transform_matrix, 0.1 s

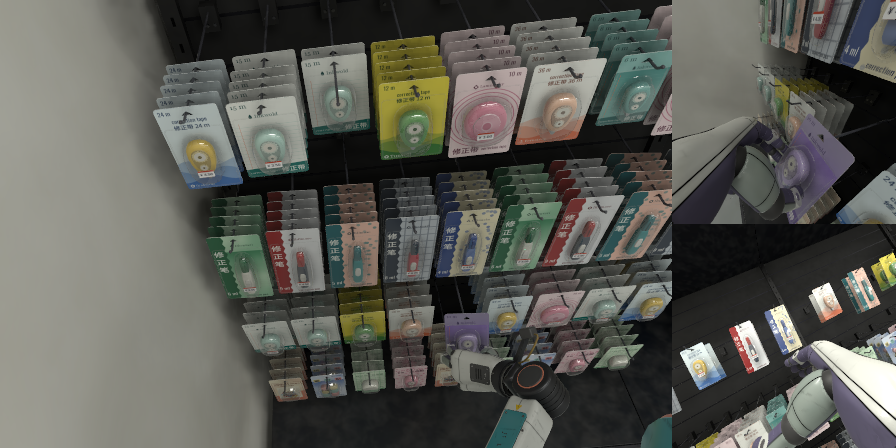R 408 -201 1310, 69 69 -20, 71 -61 36, 93, tips 15 -10 122, 21 103 119, 4 105 123, -13 105 119, -28 101 98. L 591 86 581, 69 -14 -71, -14 -99 6, 41, tips 15 -19 122, 23 -76 123, 6 -74 123, -8 -29 64, -17 -31 56. Camera 49 287 1595, 67 4 -74, -5 -99 -10
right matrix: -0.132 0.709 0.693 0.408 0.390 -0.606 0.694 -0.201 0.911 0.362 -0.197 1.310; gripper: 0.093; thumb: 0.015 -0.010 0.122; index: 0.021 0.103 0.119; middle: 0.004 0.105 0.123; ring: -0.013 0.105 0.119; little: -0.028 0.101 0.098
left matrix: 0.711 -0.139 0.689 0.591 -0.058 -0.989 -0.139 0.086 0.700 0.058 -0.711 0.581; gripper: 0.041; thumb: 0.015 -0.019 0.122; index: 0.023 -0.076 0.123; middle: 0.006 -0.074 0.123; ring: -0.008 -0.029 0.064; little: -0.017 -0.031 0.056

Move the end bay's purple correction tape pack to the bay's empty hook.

right matrix: -0.133 0.708 0.693 0.408 0.390 -0.605 0.694 -0.201 0.911 0.363 -0.196 1.310
left matrix: 0.712 -0.140 0.688 0.598 -0.059 -0.988 -0.141 0.088 0.700 0.060 -0.712 0.577; gripper: 0.026; thumb: 0.016 -0.035 0.119; index: 0.023 -0.069 0.123; middle: 0.006 -0.065 0.121; ring: -0.008 -0.029 0.063; little: -0.017 -0.031 0.058
